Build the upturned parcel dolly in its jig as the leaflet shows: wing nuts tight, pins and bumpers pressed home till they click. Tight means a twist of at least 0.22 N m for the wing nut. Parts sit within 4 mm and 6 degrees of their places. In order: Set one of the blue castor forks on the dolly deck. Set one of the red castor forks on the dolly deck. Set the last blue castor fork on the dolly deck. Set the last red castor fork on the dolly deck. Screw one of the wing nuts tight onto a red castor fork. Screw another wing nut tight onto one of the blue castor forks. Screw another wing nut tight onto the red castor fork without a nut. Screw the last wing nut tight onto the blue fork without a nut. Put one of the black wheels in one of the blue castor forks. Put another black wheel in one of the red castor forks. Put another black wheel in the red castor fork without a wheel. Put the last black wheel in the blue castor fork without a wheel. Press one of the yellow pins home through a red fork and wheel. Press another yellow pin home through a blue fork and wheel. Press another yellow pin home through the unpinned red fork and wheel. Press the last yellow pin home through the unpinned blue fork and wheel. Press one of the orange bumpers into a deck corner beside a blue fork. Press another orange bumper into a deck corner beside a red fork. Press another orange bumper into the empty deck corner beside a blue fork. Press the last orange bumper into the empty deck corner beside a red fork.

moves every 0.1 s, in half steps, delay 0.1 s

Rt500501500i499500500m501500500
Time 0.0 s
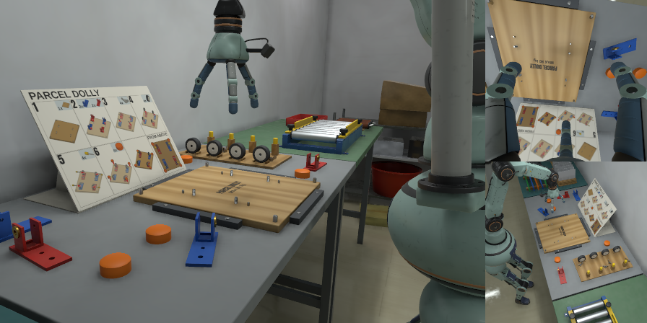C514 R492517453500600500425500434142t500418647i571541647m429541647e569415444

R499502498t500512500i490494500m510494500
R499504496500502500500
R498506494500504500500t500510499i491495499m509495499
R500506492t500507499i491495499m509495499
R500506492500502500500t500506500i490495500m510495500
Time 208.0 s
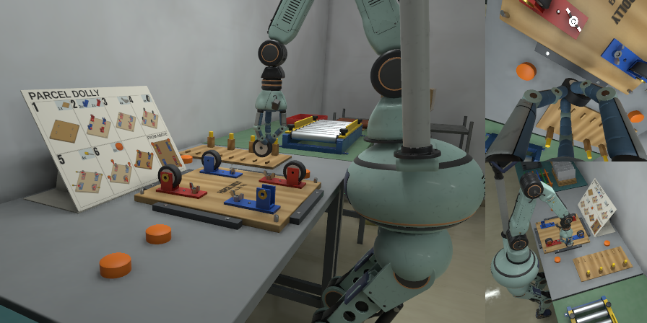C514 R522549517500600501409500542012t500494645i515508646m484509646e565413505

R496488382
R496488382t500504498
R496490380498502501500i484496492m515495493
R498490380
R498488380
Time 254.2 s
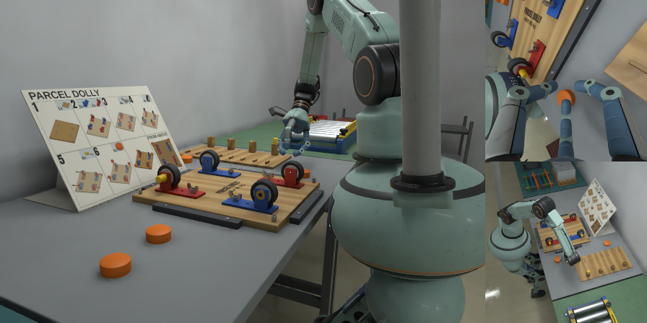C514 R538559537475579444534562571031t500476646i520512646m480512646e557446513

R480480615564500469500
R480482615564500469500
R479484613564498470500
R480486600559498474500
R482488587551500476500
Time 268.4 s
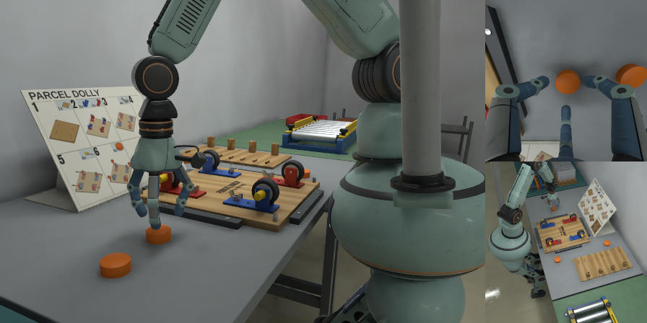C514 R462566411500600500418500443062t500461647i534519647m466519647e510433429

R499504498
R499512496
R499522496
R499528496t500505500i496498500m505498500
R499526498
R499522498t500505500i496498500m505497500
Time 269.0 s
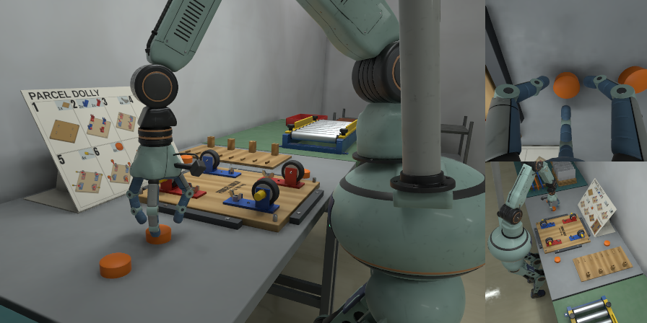C514 R462570410500600500418500443060t500462647i533519647m467519647e507435428

R500516500t500505500i496498500m505497500
R500510500t500505500i496498500m505497500
Rt500505500i496497500m505497500
Rt500500499i496497500m500499500
Rt500507498i491495497m509494497
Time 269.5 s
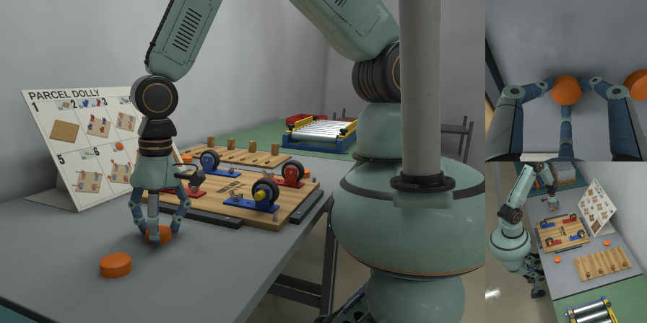C514 R462574410500600500418500443046t500470647i527516647m474515647e505438427

Rt500523490i473485485m528484484
Rt500537480i460477470m542476468
Rt500539476i457475464m545475461
R501498502i458475466m545475463
R505494511500498500500t500537477i458474466
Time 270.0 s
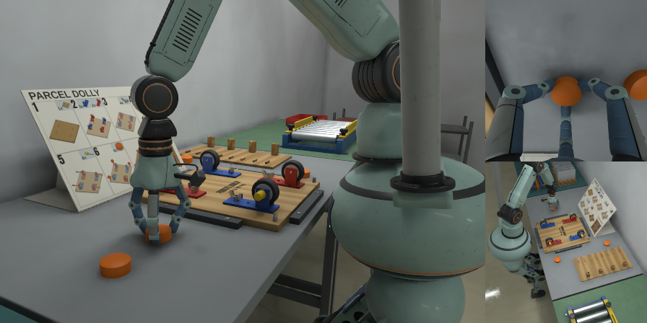C514 R462574410500600500418500443040t500473645i524515645m475514646e505438427

R510488526500492500500t500536478
R519476549500486500500
R527464569500482500500
R535456590500476500500
R540452601502472499500
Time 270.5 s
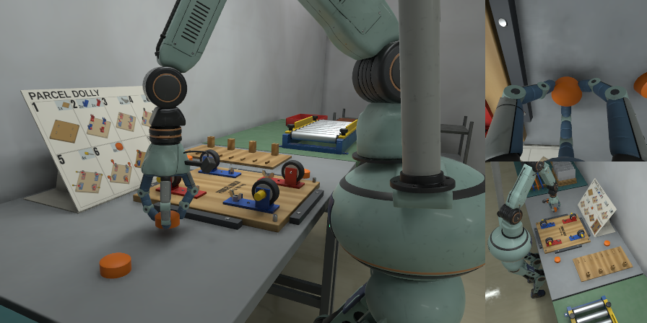C514 R465569420500600500424500435040t500473645i524515645m476514646e510432433

R542448604502472499500
R542448604501472498500
R541450603501472498500
R538450606502472499500
R530456608502472499500
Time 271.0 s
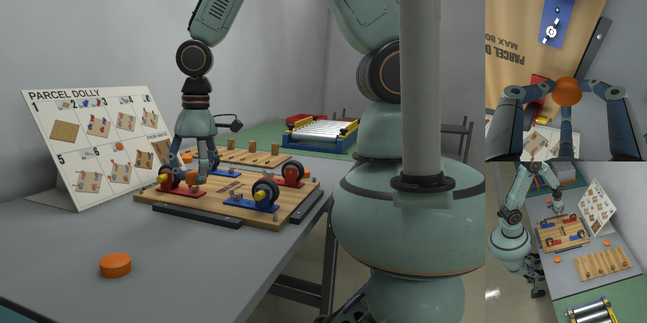C514 R477555448500600500443500418040t500473645i524515645m476514646e525420447

R522464610502472499500
R506476613502472499500
R494486619501472498500
R483494624501472498500
R478500623502472499500
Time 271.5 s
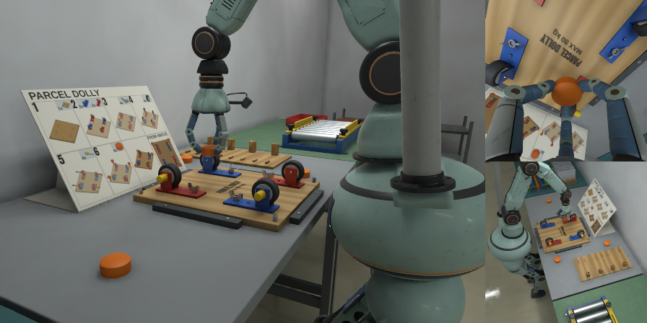C514 R481547478500600499467499406040t500473645i524515645m476514646e533418457

R476502622502472499500
R476502622502470499500
R476502622502470501500i459473466m545475462
R477504618502472501500
R482510599502476499500
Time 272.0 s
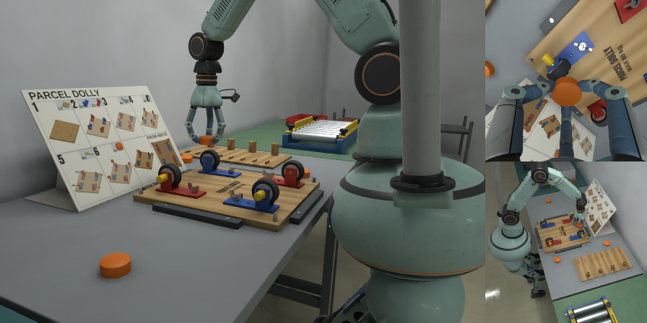C514 R474547511500600499494499400040t500473645i524515645m476514646e526427472

R485514577502480499500
R490516549502486501500
R493514527502492501500
R497508509
hold
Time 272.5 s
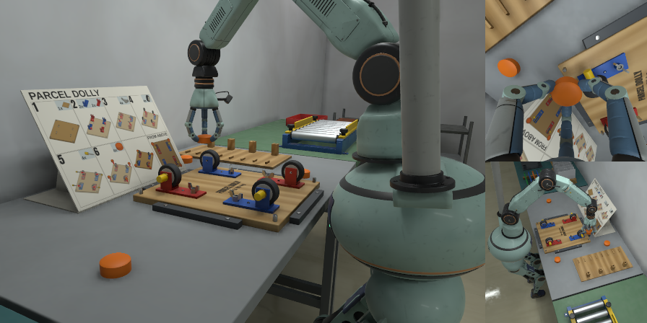C514 R471550530500600500510500401040t500473645i524515645m476515646e522436482

R500500500
hold
hold
R502512501
R506528505498500501500
R506550507
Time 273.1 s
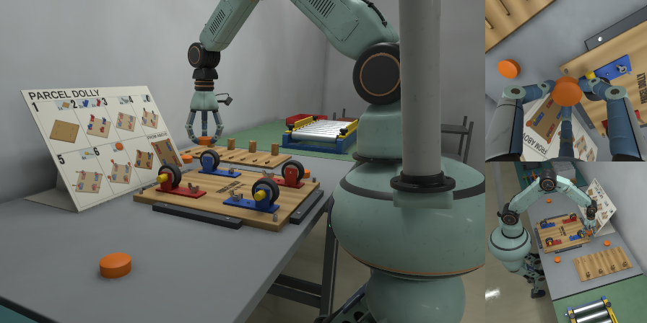C514 R471552530500600500510500401040t500473645i524515645m476515646e522436483

R507564508499502502500
R506560505
R502544501
R502532499
R500522500
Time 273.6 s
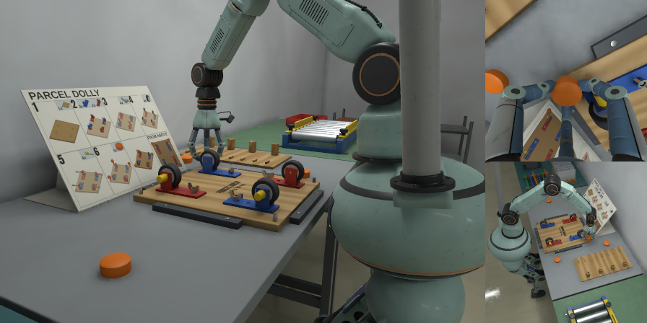C514 R472566532499600499509499400040t500473645i524515645m476515646e518443488

R500514500
R500508500
hold
hold
Rt500536479m544473462
hold
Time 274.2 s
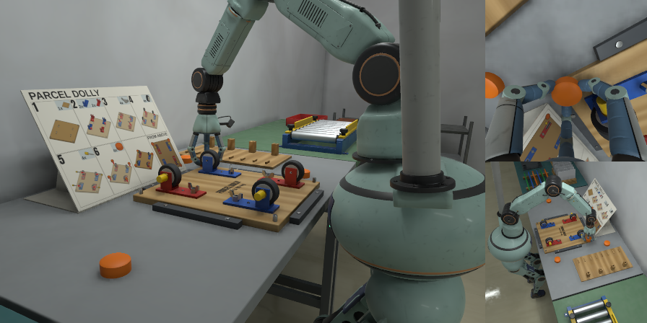C514 R472569532499600499510499400040t500473645i524515645m476515646e517445489

R500500500
R500504500
R500510500
R500512500
R500516500
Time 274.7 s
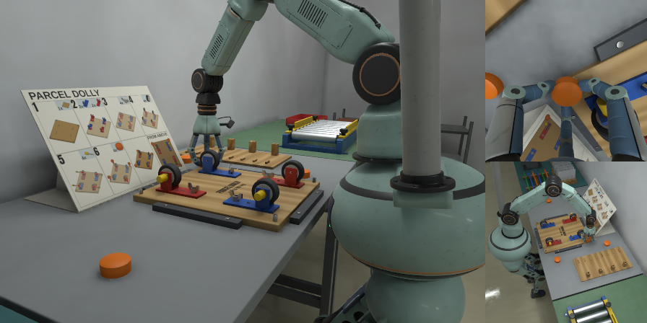C514 R472570532499600499510499400040t500473645i524515645m476514646e517446489

R500520500
R500524500t500536478i457475466m544474464
R502528499
R502530499
R498502501
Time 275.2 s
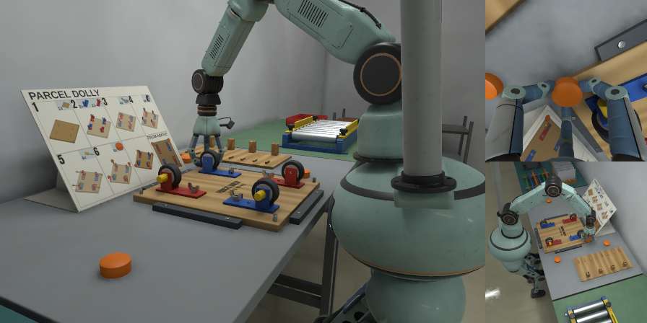C514 R472570532498600500510500400040t500474645i524516645m476515645e517446489

hold
hold
hold
hold
hold
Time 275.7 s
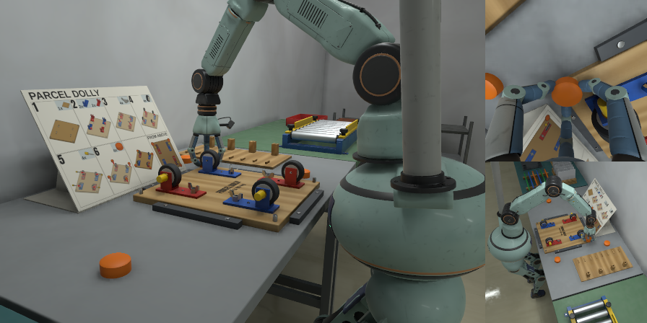C514 R472570532499600499510499400040t500474645i524516645m476515645e517446489

R500500500
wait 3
R500502500t500531483i462476473m540477471
Rt500514495i482489492m519489492
Rt500499500i500500501m500500501
R500502500t500497500i502501500m498501500
R500492500t500496500i503502500m497502500
R500478500
R500452500
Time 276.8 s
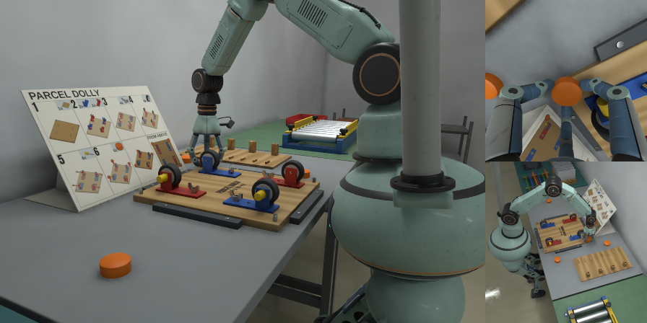C514 R472569532499600499509499400047t500470645i527517646m473516646e517446489

R502434499i501500500m498501500
R504432493t500498500i502500500m498501500
R507440481t500497501i503500501m498501500
R516460462t500497501
R526480446
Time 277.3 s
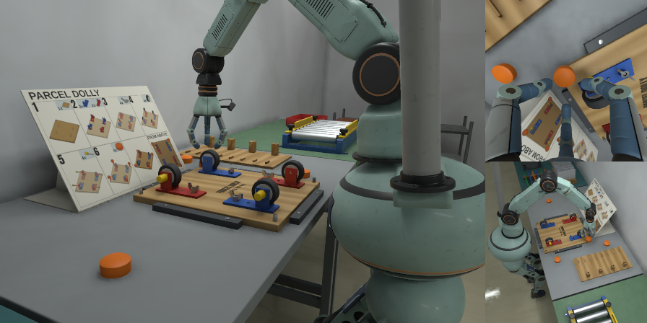C514 R473554530499600500509500400052t500467645i529518646m470518646e523436483

R531494436m499500500
R529504435t500499500
R523514449
R516522470
R507522488
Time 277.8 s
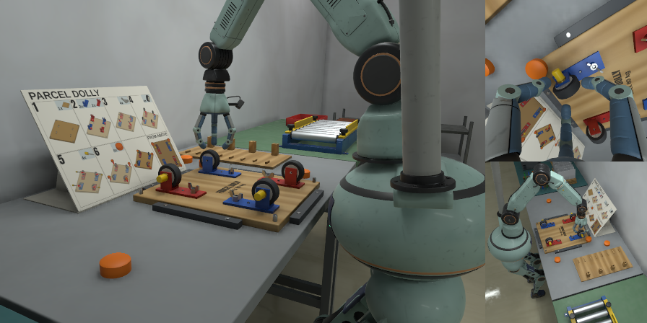C514 R480553515499600500509500400055t500465646i531518647m469518646e527428475

R504520499
R504512507
R506506513
R503502512
R502502508
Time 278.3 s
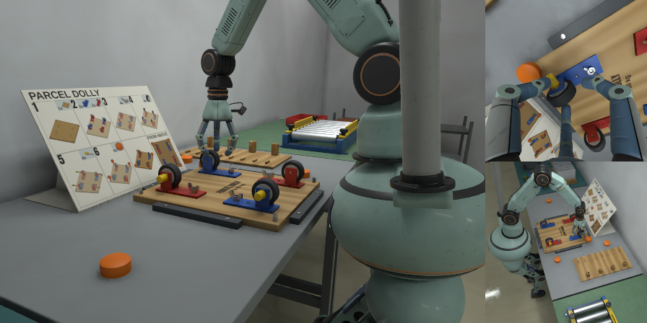C514 R482557514499600499510499400055t500464646i531518647m469518646e526429476

hold
R502500501
hold
hold
R498498499
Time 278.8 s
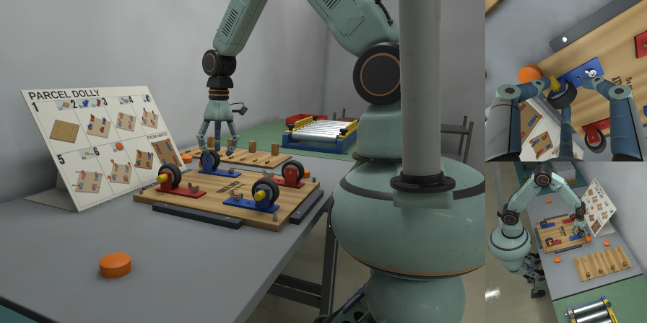C514 R483557515499600499510499400056t500464646i531518647m468518646e526429477

R498494499
R499484498
R501472502t500497500i503501500m498501500
R498460513
R490452530
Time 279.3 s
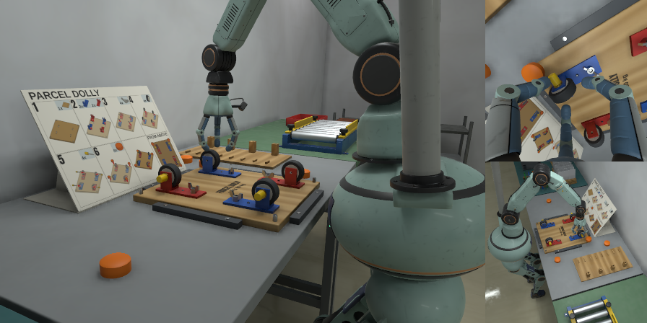C514 R482552516499600499510499400058t500463646i532518647m468518646e527428476

R479464550
R468482568
R454506585
R443526590500502500500
R435540590
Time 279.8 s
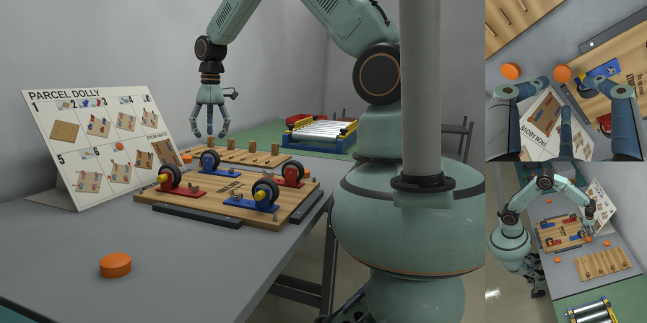C514 R474547533499600499509499400061t500462646i533519647m467519646e526432482

R431544590
R431544585
R434546580
R443546569
R454544555502502501500
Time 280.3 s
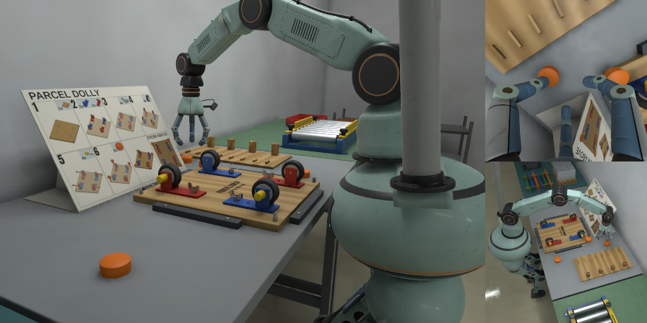C514 R456559555500600498509498400061t500462646i533519647m467519646e514461498

R469536536
R484524517
R493512506
hold
hold
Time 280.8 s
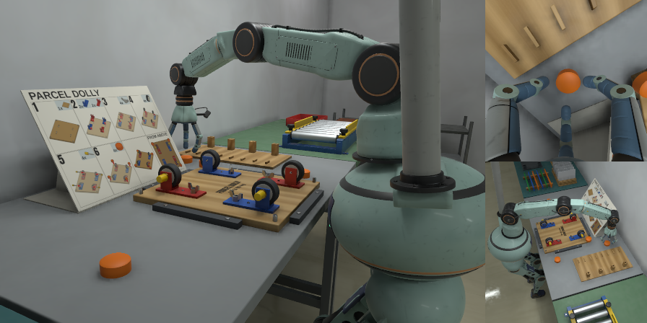C514 R450566562500600499508499400061t500462646i533519647m467519646e510481503

hold
hold
R500506500
R501512498
R503522495
R503526495t500504500i496498500m504498500
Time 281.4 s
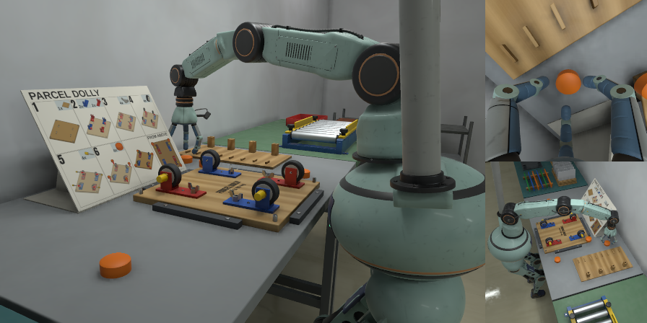C514 R450567562499600500508500400061t500462646i533519647m467519646e510481503

R501528498
R502524499t500504500i496498500m504498500
R500516500t500504500i496498500m504498500
R500508500t500504500i496498500m504498500
Rt500504500i496498500m504498500
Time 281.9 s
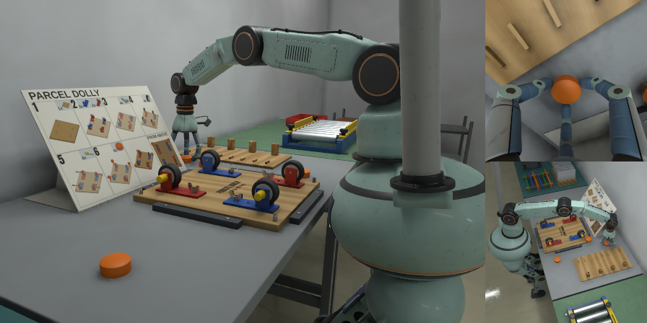C514 R451573561499600500508500400051t500466646i529517647m471517646e509483503

Rt500504500i496497500m504498500
Rt500499500i500499500m504498500
Rt500507498i490494496m509494497
Rt500523491i471484485m527484485
Rt500536480i458476468m540477469
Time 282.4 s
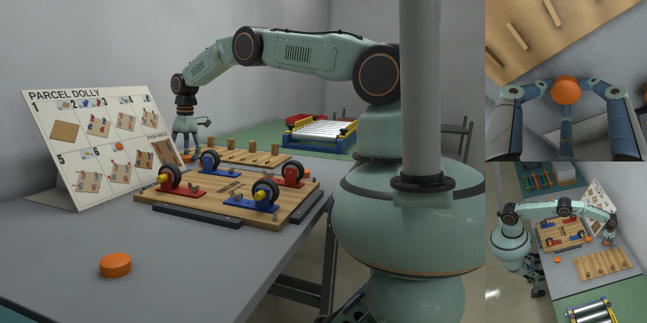C514 R451574561499600500508500400043t500470646i526514646m475514646e509483503

R502500499t500538477i456475463m543476463
R512496497500504500500m543476465
R526490490500512500500t500535479i457474464
R553482482500522500500
R577476473500530500500
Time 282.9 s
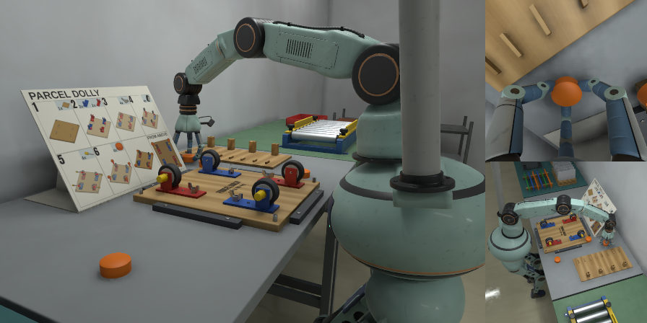C514 R455573560499600500501500400039t500473645i524515646m476514645e510478503

R599468466498538501500
R613464460498544499500
R619464458499546498500
R619464458499546498500
R617464459497546497500
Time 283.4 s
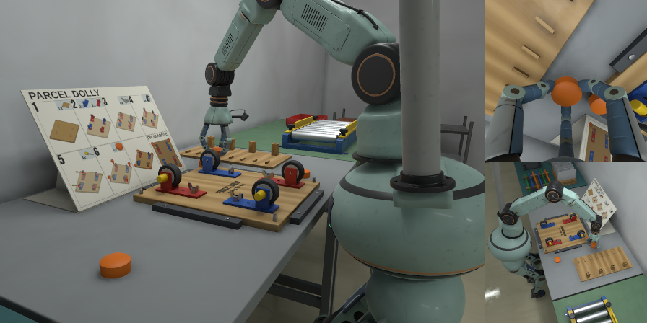C514 R483564550498600500464500407039t500473645i524515646m476514645e523448497

R618466461497546497500
R618466461498548499500
R614466462499546498500
R606468464499542496500
R591472469497536497500
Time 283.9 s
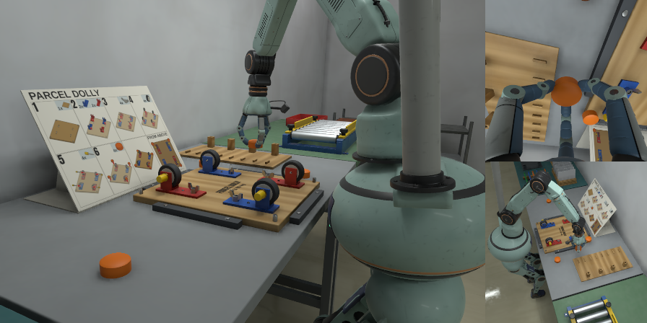C514 R515554540499600501428499431039t500473645i524515646m476514645e539429488

R563482479498524499500
R538490487499514498500
R517494495499508498500i458473464m543476465
R504498499
hold
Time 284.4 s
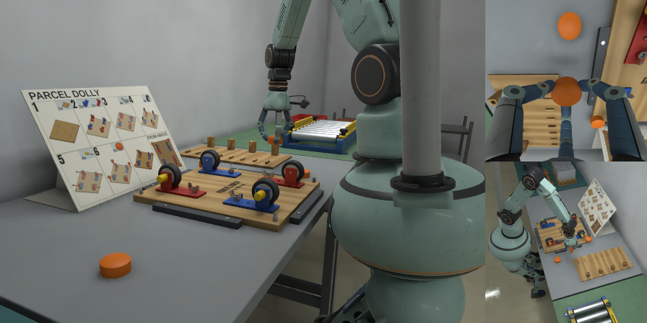C514 R527551536499600500417499444039t500473645i524515646m476514645e547422483

hold
B497502500
B490507499
B479514499
B468521499
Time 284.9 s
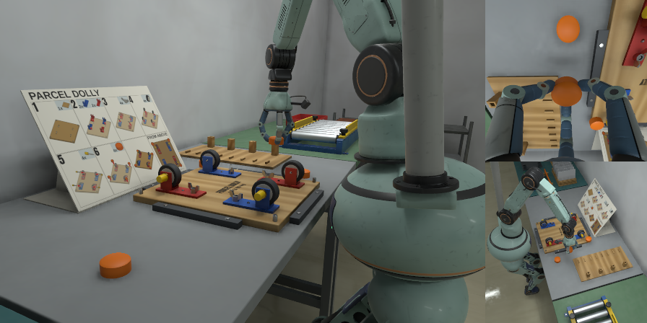C514 R529551534500600499417500444039t500473645i524515646m477514645e548422481

B459528498
B455531498
B452533498
B453531498
B457529498
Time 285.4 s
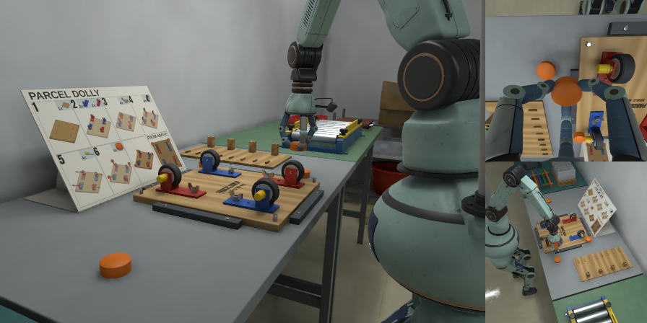C514 R544551509500600500417500445039t500473645i524515646m477514645e561422459

B464524499
B472519499
R499502502 B483512499
hold
hold
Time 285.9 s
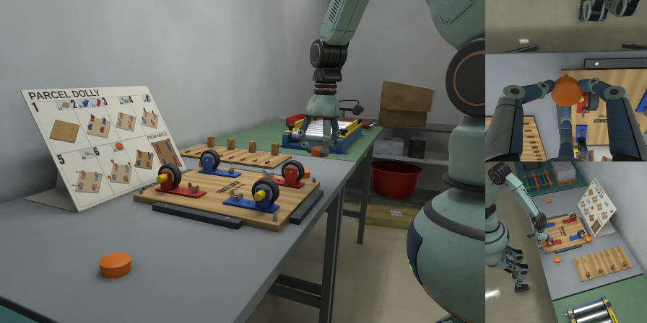C514 R554550492499600500416500445039t500473645i524515646m477514645e573422440

B500500500
R495500504
R494498502
R491500505
R490502509499498498500
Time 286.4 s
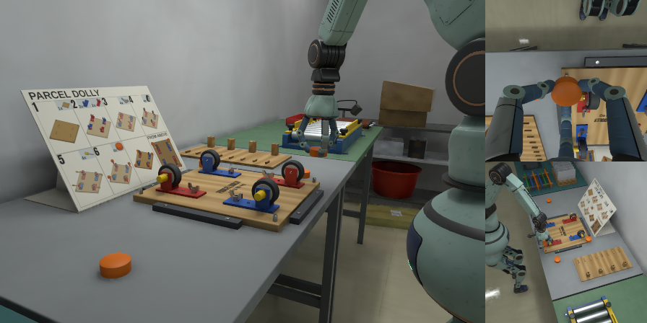C514 R553550493500600500416500445039t500473645i524515646m477514645e572422440

R493500506
R498500501500500500500
Rm543477465
hold
hold
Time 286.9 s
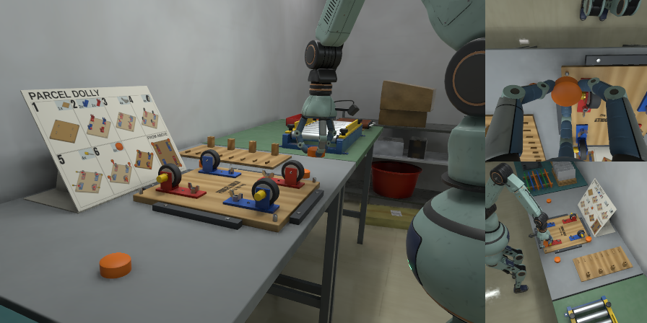C514 R552551494500600500417500444039t500473645i524515646m477514645e572423441

R500514500
R498530501498500501500
R500550500
R501564498498500501500
R501560498
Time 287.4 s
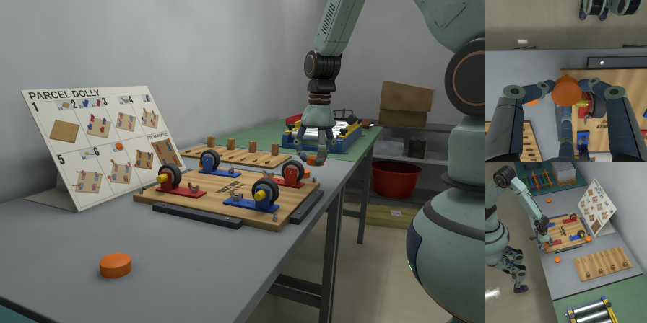C514 R552559494500600498417499444039t500473645i524515646m477515645e570426445

R501544498
R502530499501500502500
R500520500
R500514500
R500508500
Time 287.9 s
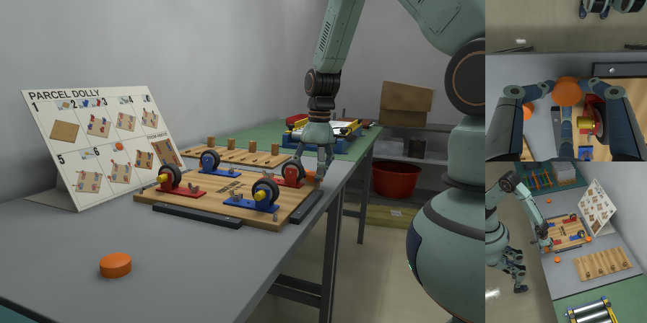C514 R552569494499600498417498445039t500473645i524515646m477515645e567432451

R500504500
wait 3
R500502500
R500506500
R502510499
R502514499
R501518498
R501524498i457474464m541474465
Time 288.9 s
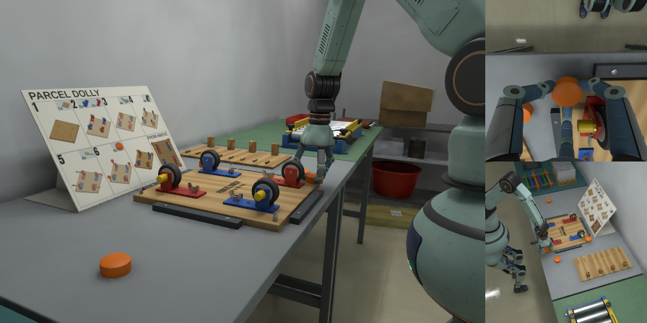C514 R552570494499600498417498444039t500474644i524515645m477515645e567433452

R501526498
R501500502
R500500500
hold
hold
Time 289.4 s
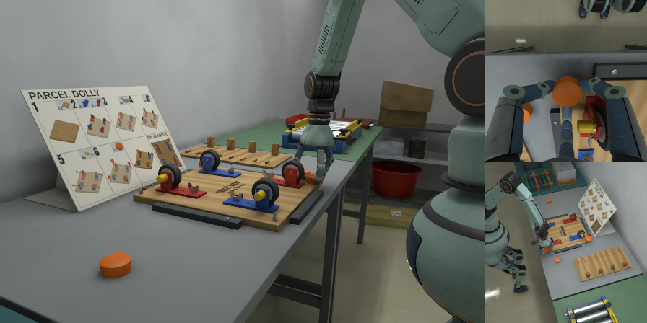C514 R552570494499600498417498444039t500473644i525515645m477515645e567433452

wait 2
Rt500529485i463478474m536478475
Rt500512496i484490494m516491494
Rt500499500i500500501m500500501
R502500499t500497500i502501500m498501500
R502490499t500496500i503501500m497501500
R500472500
R500444500
